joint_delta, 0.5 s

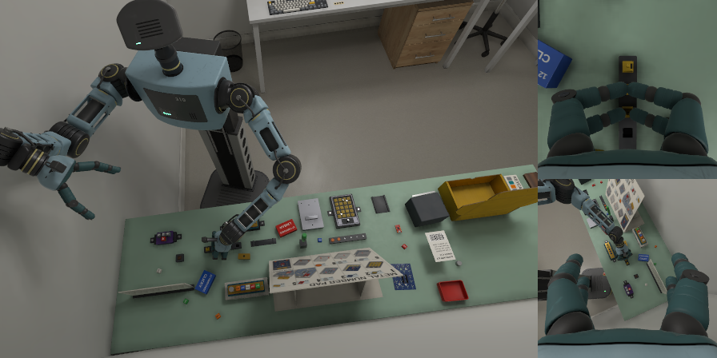R joints 88 9 -28 70 -95 112 -115, 510 -15 1399, 1 64 -76, 100 -7 -4, 112, tips 19 -66 131, 19 66 131, -19 66 131, -19 -66 131. L joints 51 47 -88 84 -93 37 -133, 482 159 840, 17 -46 -87, -94 -34 0, 0, tips 19 7 109, 19 -7 109, -19 -10 108, -19 11 107. Torso joints 829. Base. Camera 703 518 2055, -43 -16 -89, -23 97 -6

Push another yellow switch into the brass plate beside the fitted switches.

L499499500498501499498516t500509500i500491500m500494501r500505501
